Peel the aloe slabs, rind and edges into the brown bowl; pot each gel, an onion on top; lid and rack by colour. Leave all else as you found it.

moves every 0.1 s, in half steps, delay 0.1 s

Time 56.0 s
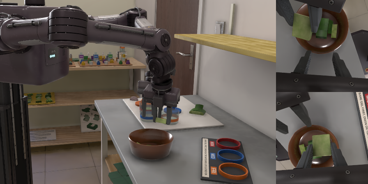C515 R524597513506597525593504463037e458515457 L514599532495595468401500515046e496515623

R531498547479516504500e536480614 L501490625509496500500
R518498527489510501500e519490576 L502490623509496500500
R507498510496504500500 L500490623511496499500
L501490621511496499500
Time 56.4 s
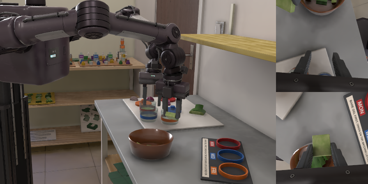C515 R532597525504600508587501450037e466511481 L515597560496596473401499513046e487513644

L503492615509496500500
R496500500 L503492606506498499500
L502496578506498499500
L500498547e484498513
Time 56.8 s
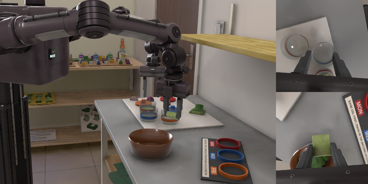C515 R532597525504600508587501450037e467511482 L516595588498598479400500510046e473516661

L499498521
hold
hold
hold
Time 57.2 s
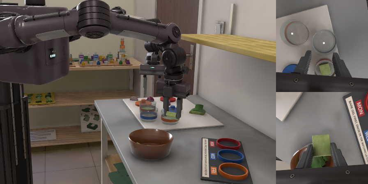C515 R532597525504600508587501450037e467511482 L516595592498598480400499509046e472515662

hold
hold
R495498496 L496498497
L495498496
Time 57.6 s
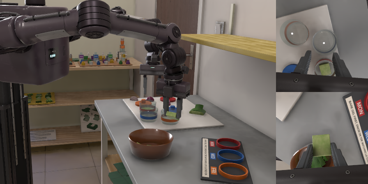C515 R532597525504600508587501450037e467511482 L516595592498598480400499509046e472515662

hold
hold
hold
B499502505
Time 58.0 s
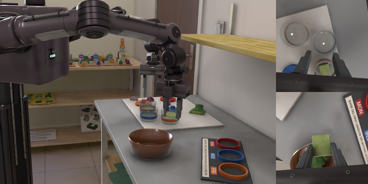C515 R532597525504600508587501450037e467511482 L516595592498598480400499509046e472515662

B498505518
B496510536
B493513551
B492516558
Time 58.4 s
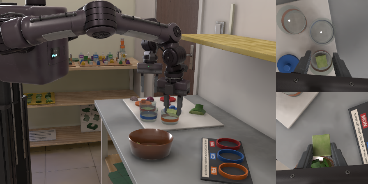C515 R534597542503600508591501459037e473511494 L511595607499598481400499500046e460515674

B492516558
B493514552
B495510539
B498505522
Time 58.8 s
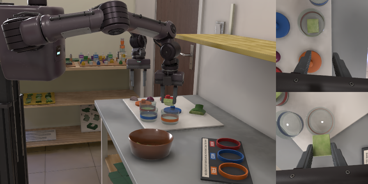C515 R532597573502600508596500474037e480511514 L500595633503598480401500484046e439515690

hold
hold
hold
hold
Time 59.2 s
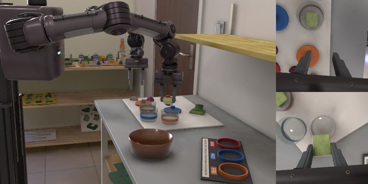C515 R533597573501600509597501475037e481511515 L500595633503598481401499483046e438515690

hold
hold
L498498496
hold
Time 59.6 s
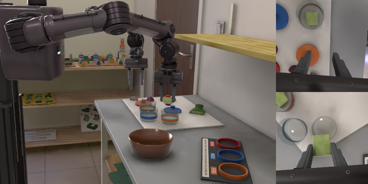C515 R532597574502600508597500475037e481511515 L499595634503598480402499483046e438515690

hold
hold
R501506506
R505518515
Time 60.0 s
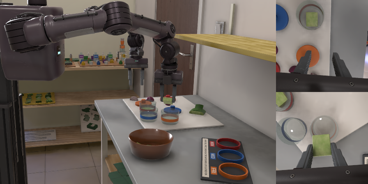C515 R533597574502600509597501475037e481511515 L499595634503598481402499483046e438515690

R510530524499502498500
R514540527
R509546518
R502546504
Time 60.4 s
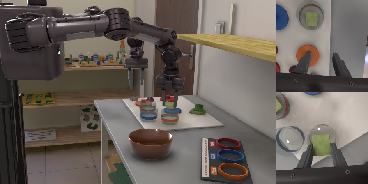C515 R536607580502600508597500474037e480518525 L499595634503598480402499483046e438515690

R498540496
R497534495502500499500
R496526497
R496518497500500500510
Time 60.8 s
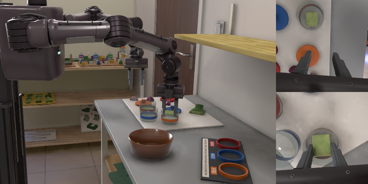C515 R536614579502600508597500474037e480522526 L499595634503598481402499483046e438515690

R495510498500500500505
R496504497
hold
hold
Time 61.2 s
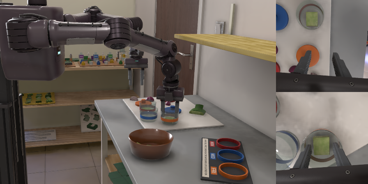C515 R536616580502600508597500474046e480524526 L499595634503598480402499483046e438515690

hold
hold
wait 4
R495498496
hold
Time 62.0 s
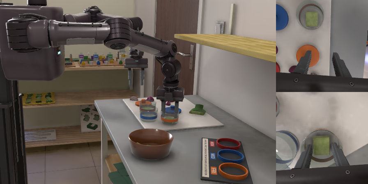C515 R536616579502600508597500474042e481524526 L499595634503598480402499483046e438515690

hold
hold
R496490497 L515502495499490498514
R496478497 L537506488497480495500
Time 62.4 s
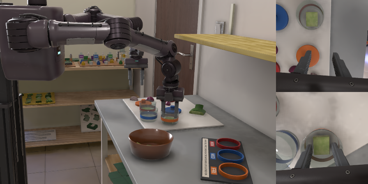C515 R536616579502600508597500474042e481524526 L500595634503598480402500482046e438515690

R498462496 L569512481495462491500
R495450491 L599518474491448487500
R482442464 L615524470487440484500
R466444434502498499500e505454403 L621528469483438484500e552516466
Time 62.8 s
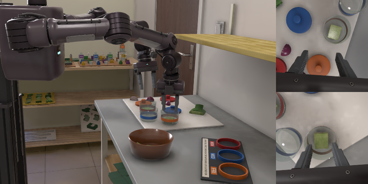C515 R535606577502600508597500474042e481517519 L521600629520596478416505446060e447517686

R454456402504496500500e496458369 L623532469479440481500e549522464
R443470381504496500500e483474356 L621536472478442480500e551534463
R440480374504496500500e468486359 L613540476478450480500e548542462
R439486376505496502500e454492366 L603542481481460480500
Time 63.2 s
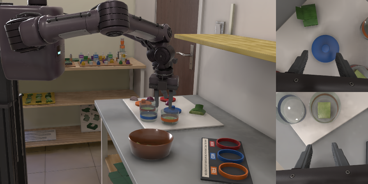C515 R524598553503599512597499477042e477510488 L547608623541588476446503416060e458524678

R439490376505496502500e443498374 L575534489485472483500
R440490374504496500500e431502383 L545522495491484487500
R440490374504496500500e421504394 L519510497
R438490374503496501500e413510405
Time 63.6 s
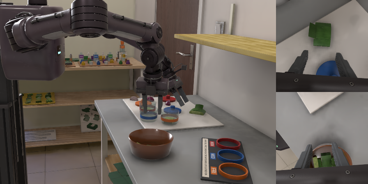C515 R513596529504599515598500479042e466509466 L559614621552582477458500409060e462529674

R441492380503494501500e408512417
R449494391504496500500
R462496421503498501500 L499498503
R475498450500498500500
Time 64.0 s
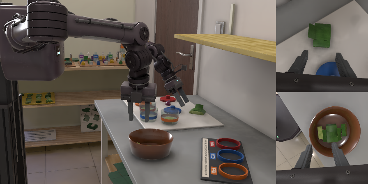C515 R500595502503598519598500482042e441514444 L559614621552582477458501409060e462529673

R488498477
hold
hold
hold
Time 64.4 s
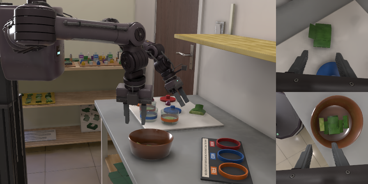C515 R499595499503598519599500483042e438514443 L559614621552582477458500409060e462529673

hold
hold
R498500501
R499500503
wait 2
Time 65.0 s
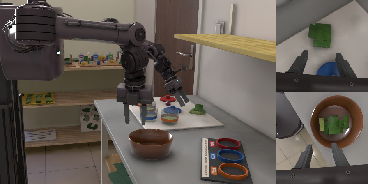C515 R499595500503598519599500483042e438514443 L559614621552582477458500409060e462529674

hold
L507506496
L517514494497498499500
L527524486
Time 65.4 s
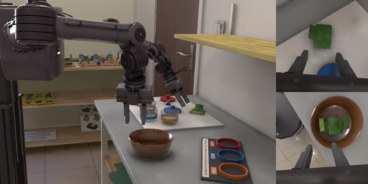C515 R499595500503598519598500483042e438514443 L561615621552582477459500409060e463530673

L530528485
L525522487
L514514493500500500481
L507504496
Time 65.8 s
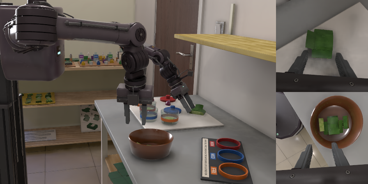C515 R499595500503598519599500483042e438514443 L567621618552582476459499409060e468533666

L502500499
R498498501 L498500501
hold
hold
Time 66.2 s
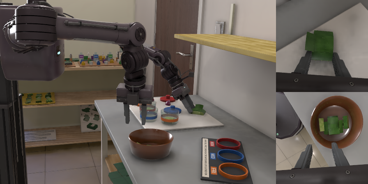C515 R499595500503598519598500483042e438514443 L568621618552582476459499409045e468534665

hold
L498500501500500500496
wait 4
L496486502500498500500
L493472508501494502500
L484466531500474504500
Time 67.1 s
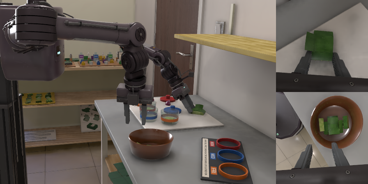C515 R499595500503598519598500483042e439514443 L567621618552582477460499409045e468534665

L473472557502450508500
L464484575504434507500e489488517
L460494584504426503500e489494514
L462504580503428496500e491508509
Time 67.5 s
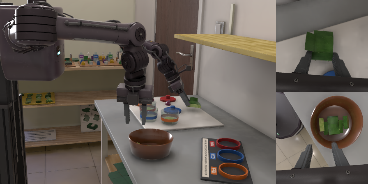C515 R499595500503598519599500483042e438514443 L561615631553585499499500400045e464531671

L467510571502436495500e496514502
L475510553502454495500e501512497
L485508532502472495500
L491504513503486496500
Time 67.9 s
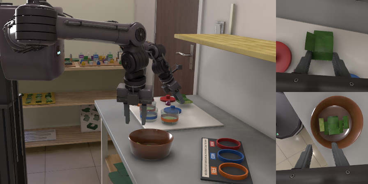C515 R499595500503598519598500483042e439514443 L556617645552583523540500408045e463533672

hold
L497498499
hold
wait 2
L498504501497500499500
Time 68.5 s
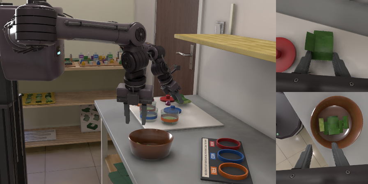C515 R499595500503598519599500483042e438514443 L555618645551582525543501410045e463533672

L498510501
L498512501
L498510501500502500515
L498506501
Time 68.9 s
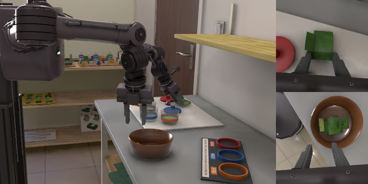C515 R499595500503598519598500483042e438514443 L555620645552582524543500410045e463534672

L498502501499500498500
hold
hold
hold
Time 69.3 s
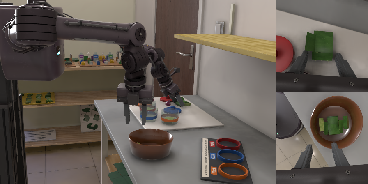C515 R499595500503598519598500483042e438514443 L555621646552582524543499410060e463535672

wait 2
L487490496
L474478489
L462466483
L458460483501502502491
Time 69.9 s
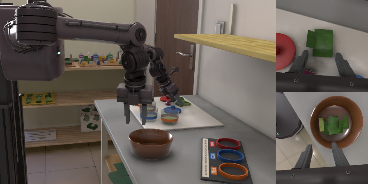C515 R499595500503598519599500483042e438514443 L552618644552582524543499410060e461533675

L471470492502516508500
L491484509504534516500e490478512
L504492525506554524500
L511494535505572527500
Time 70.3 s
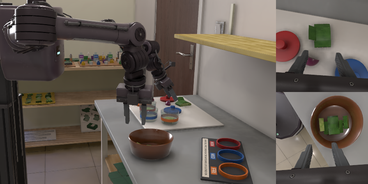C515 R499595499503598519598500483042e439514443 L547613644549586517525504403057e457529678

L513496538503584523500
L514496540500588518500
L515496537497588513500e520484486
L514496536495588507500
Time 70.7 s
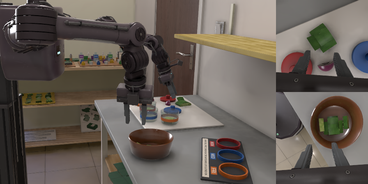C515 R499595500503598518599500483042e439514443 L550612652536593491463505407051e457526679

L513500534492586502500
L509502531490578498500
L506498521491558496500
L502496513493536495500
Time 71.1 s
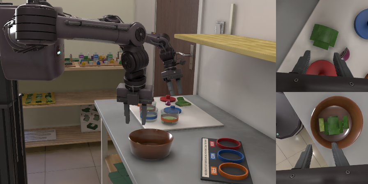C515 R499595500503598518598500483042e439514443 L554612660522592467416500445051e466526669

L498498505496516497500
L496498502
hold
hold
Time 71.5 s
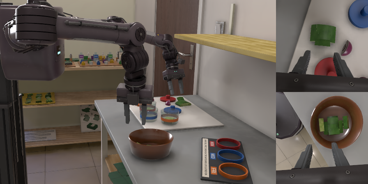C515 R499595500503598518599500483042e438514443 L554612661519591462411500455051e468526666

L502504490
L505510479
L510518470
L512522467
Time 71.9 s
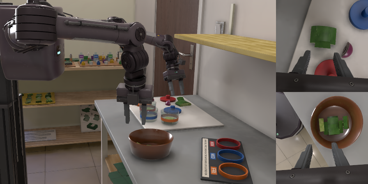C515 R499595500503598518598500483042e438514443 L556614658519591462411500455051e470528664

L508518471
L503512480500500500482
L500504491
L498500496
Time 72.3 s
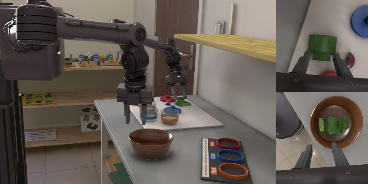C515 R499595500503598519599500483042e438514443 L558618653519591462411500455051e472531660

hold
hold
hold
hold
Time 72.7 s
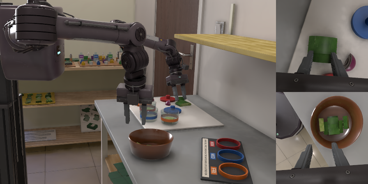C515 R499595500503598519598500483042e438514443 L558618653519591462411500455037e472531660

L496498500500500500494
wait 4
L495498498
L493498499
L493498499
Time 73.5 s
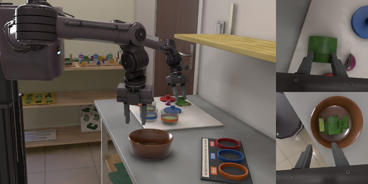C515 R499595500503598519598500483042e438514443 L558618653519591462411500455037e472531660

hold
hold
L493482495
L489466488499502498500
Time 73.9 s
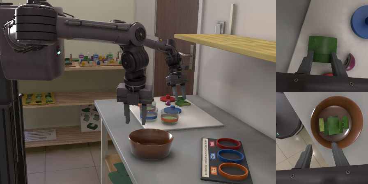C515 R499595500503598519598500483042e438514443 L558618653519591462411500455037e471530661

L476454458498504496500
L460450422496506497500e465468550
L453452398495510496500e466474544
L449462387495512496500e475484526
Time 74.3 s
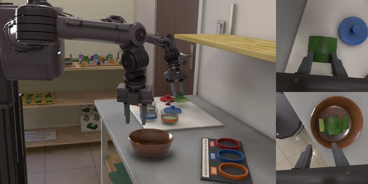C515 R499595500503598519599500483042e438514443 L552608641520590460409501458037e464523672

L451472381496512497500
L452474379496514497500
L452478379497514499500
L454480380497514499500
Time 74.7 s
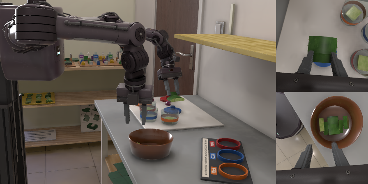C515 R499595500503598519598500483042e439514443 L542602615518588457406503467037e462522674

L456482379497516499500e527494468
L456484379497516499500
L459484380499516498500
L459488380500518500500
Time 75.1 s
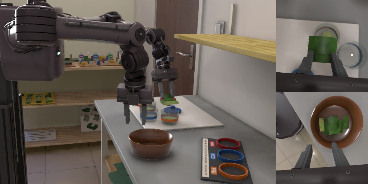C515 R499595500503598519599500483042e439515443 L534599591514588454403503477037e466521669

L460488379498518501500e541496432
L462490378498518501500e540494425
L465490379500518500500
L465492379500518500500
